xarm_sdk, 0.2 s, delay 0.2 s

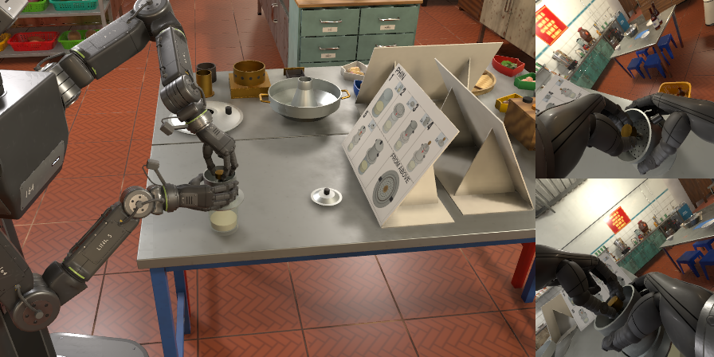R 480 132 141, 41 91 -12, 91 -41 0, 72, tips 13 -4 104, 18 81 105, 4 81 105, -11 81 102, -23 79 90. L 480 134 161, -2 2 -100, -96 27 2, 14, tips 12 -25 104, 20 -53 106, 5 -52 105, -8 -35 48, -18 -35 43. Base. Camera 726 -898 836, -11 83 -55, 99 13 0
right.set_servo_cartesian([479.9, 132.5, 141.4, 178.4, -82.8, 67.4])
right.set_gripper_position(763)
right.move_thumb(12.6, -3.6, 104.3)
right.move_index(17.5, 81.4, 105.2)
right.move_middle(3.5, 81.4, 105.0)
right.move_ring(-10.7, 80.9, 102.0)
right.move_little(-22.7, 78.6, 90.0)
left.set_servo_cartesian([479.6, 134.2, 160.8, 178.8, 0.7, -105.9])
left.set_gripper_position(152)
left.move_thumb(12.5, -25.4, 104.5)
left.move_index(19.6, -52.6, 106.2)
left.move_middle(4.6, -52.2, 105.1)
left.move_ring(-8.3, -34.9, 47.7)
left.move_little(-18.2, -34.8, 43.0)
base.move(0.0, 0.0, 0.0)

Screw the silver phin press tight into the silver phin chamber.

right.set_servo_cartesian([480.6, 133.0, 139.9, 179.5, -82.8, 66.4])
right.set_gripper_position(606)
right.move_thumb(10.0, 17.5, 105.4)
right.move_index(17.7, 71.5, 107.2)
right.move_middle(3.4, 75.3, 105.1)
right.move_ring(-10.7, 77.7, 102.3)
right.move_little(-22.6, 78.3, 90.1)
left.set_servo_cartesian([480.8, 135.7, 161.0, 179.4, 0.2, -160.2])
left.set_gripper_position(2)
left.move_thumb(14.7, -40.9, 99.4)
left.move_index(17.8, -40.0, 101.9)
left.move_middle(4.4, -44.6, 102.6)
left.move_ring(-8.4, -35.1, 48.2)
left.move_little(-17.9, -34.9, 42.9)
base.move(0.0, -0.1, 0.0)
